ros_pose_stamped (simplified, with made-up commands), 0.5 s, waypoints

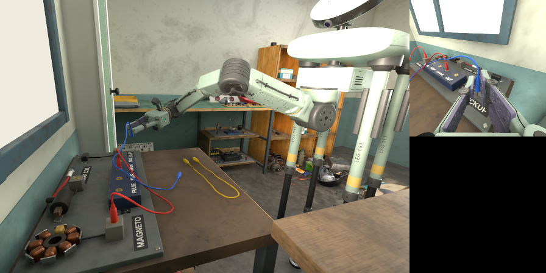R 821 -329 109, 89 40 -21, 41 -91 1, 10. Base. Camera 1020 451 310, -53 -80 -27, -84 54 5
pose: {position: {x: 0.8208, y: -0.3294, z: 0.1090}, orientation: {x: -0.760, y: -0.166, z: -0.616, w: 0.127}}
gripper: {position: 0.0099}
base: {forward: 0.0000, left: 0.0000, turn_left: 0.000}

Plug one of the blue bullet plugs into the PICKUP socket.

pose: {position: {x: 0.8668, y: -0.3295, z: 0.0934}, orientation: {x: -0.726, y: -0.126, z: -0.668, w: 0.106}}
gripper: {position: 0.0000}
base: {forward: 0.0001, left: 0.0000, turn_left: 0.000}
